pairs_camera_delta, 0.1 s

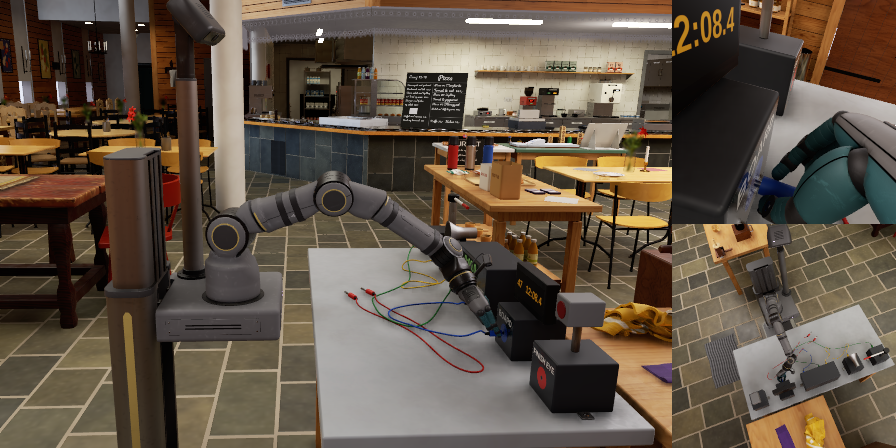R 367 243 1326, 53 84 13, -10 22 -97, 8, tips 10 25 103, 13 54 105, 5 38 53. Base. Camera 588, 2 -97 -23

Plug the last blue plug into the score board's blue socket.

position x=-4 y=+1 z=-1 rotation rx=-0.5 ry=-0.4 rz=-4.7 grip=+3 thumb thumb_x=+2 thumb_y=-3 thumb_z=+1 index index_x=+0 index_y=+2 index_z=+0 middle middle_x=+0 middle_y=-1 middle_z=+6 | base forward=+0 left=+0 turn_left=+0.0
